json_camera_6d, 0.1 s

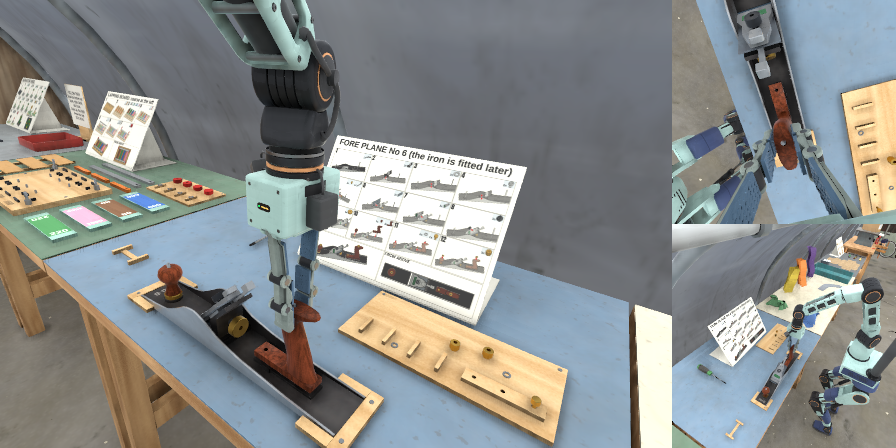R -54 109 471, -5 92 39, 60 -28 75, 23. Base. Camera 423, 4 -91 -41
{"arm": {"position": [-0.054, 0.109, 0.471], "rotation": [-0.800, -0.269, 0.535, 0.597, -0.283, 0.750], "gripper": 0.023}, "base": [0.000, 0.000, 0.000]}

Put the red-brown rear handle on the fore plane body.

{"arm": {"position": [-0.054, 0.110, 0.473], "rotation": [-0.800, -0.270, 0.536, 0.598, -0.285, 0.749], "gripper": 0.000}, "base": [0.000, 0.000, 0.000]}
